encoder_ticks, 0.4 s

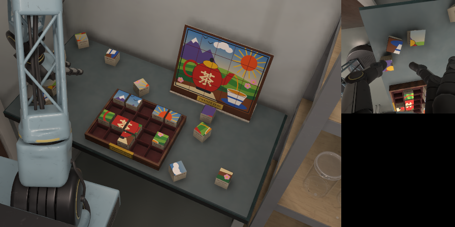R joints -16 33 20 124 -36 28 85, 527 270 103, 8 -6 -100, 94 -33 9, 59, tips 0 -42 176, 30 125 157, 0 40 178, -30 124 157. Torso joints 574. Base. Camera -281 -322 1242, 60 12 -79, 27 -96 6
1865,2421,2272,3456,1639,2361,3011,59,0,-42,176,30,125,157,0,40,178,-30,124,157,574,0,0,2048

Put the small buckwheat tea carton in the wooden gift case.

1811,2448,2251,3430,1642,2345,3064,59,0,-42,176,30,124,157,0,41,178,-30,124,157,574,0,0,2048
